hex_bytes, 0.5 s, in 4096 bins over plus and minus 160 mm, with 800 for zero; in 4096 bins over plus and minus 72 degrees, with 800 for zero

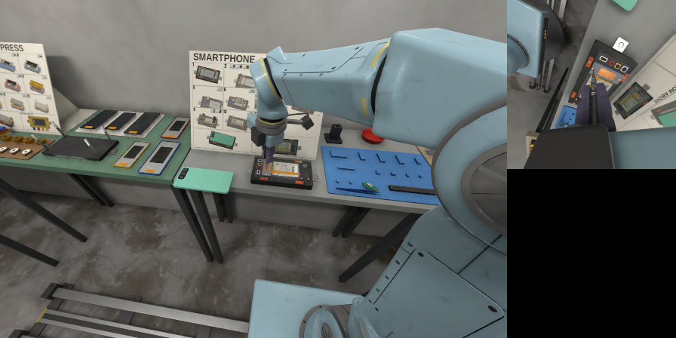R 38 328 361, 0 100 0, -50 0 87, 7. Base. Head 8 46. Camera 427, 0 72 70, 100 0 0

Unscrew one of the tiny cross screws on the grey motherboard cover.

7FF7F87787FC801773FFE800800800800800
